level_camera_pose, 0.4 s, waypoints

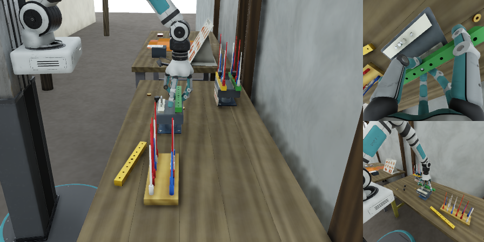R -2 425 1155, 0 100 0, 100 0 1, 22, tips 0 -20 147, 89 -29 145, 10 15 147, -11 15 146, -100 -32 140. Base. Camera 561, 1 42 91, 100 -2 0
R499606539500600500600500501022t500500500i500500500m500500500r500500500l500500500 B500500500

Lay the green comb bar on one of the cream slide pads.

R499611539500600500600500501007t500515492i501500499m498487494r503488494
